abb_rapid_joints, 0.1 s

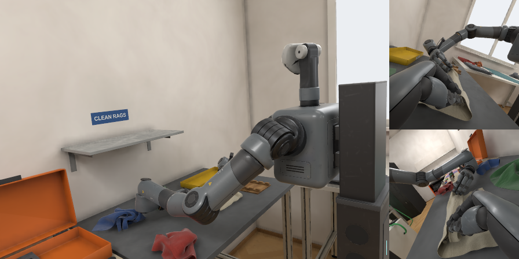R joints 75 42 -119 66 10 78 116, 455 -43 52, -87 32 -37, 33 94 5, 0, tips 15 43 124, 24 49 125, 6 55 127, -13 48 121. L joints 29 38 -19 70 123 -107 -33, 451 179 46, -79 -43 -43, -33 90 -29, 0, tips 16 -42 124, 24 -55 126, 6 -51 127, -13 -48 121. Torso joints 610. Base. Camera -297 927 502, 69 -71 -13, -72 -69 -8
T_ROB_R: MoveAbsJ [74.6,42.0,-119.1,66.1,9.5,77.9,116.3], vmax, fine, tool0;
T_ROB_R: g_MoveTo 0.0;
T_ROB_R: Set_thumb [15.0,43.5,124.2];
T_ROB_R: Set_index [23.6,49.1,124.5];
T_ROB_R: Set_middle [5.6,55.1,126.7];
T_ROB_R: Set_ring [-12.7,48.0,120.6];
T_ROB_L: MoveAbsJ [29.0,38.0,-18.7,69.6,123.5,-106.6,-32.9], vmax, fine, tool0;
T_ROB_L: g_MoveTo 0.0;
T_ROB_L: Set_thumb [16.0,-41.5,124.1];
T_ROB_L: Set_index [24.1,-54.6,126.1];
T_ROB_L: Set_middle [5.6,-51.1,126.7];
T_ROB_L: Set_ring [-12.7,-48.2,120.9];
Set_torso [609.9];
Set_base [0.0,0.0,0.0];

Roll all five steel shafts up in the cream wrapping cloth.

T_ROB_R: MoveAbsJ [74.4,41.3,-119.1,64.7,9.7,78.5,116.4], vmax, fine, tool0;
T_ROB_R: Set_thumb [21.3,76.5,106.8];
T_ROB_R: Set_index [21.7,31.0,115.8];
T_ROB_R: Set_middle [5.6,40.8,119.7];
T_ROB_R: Set_ring [-12.2,48.7,120.5];
T_ROB_L: MoveAbsJ [29.7,37.6,-18.8,68.4,123.1,-106.9,-33.3], vmax, fine, tool0;
T_ROB_L: Set_thumb [21.4,-74.8,107.9];
T_ROB_L: Set_index [22.0,-32.2,116.6];
T_ROB_L: Set_middle [5.6,-38.4,119.3];
T_ROB_L: Set_ring [-12.7,-47.7,120.7];
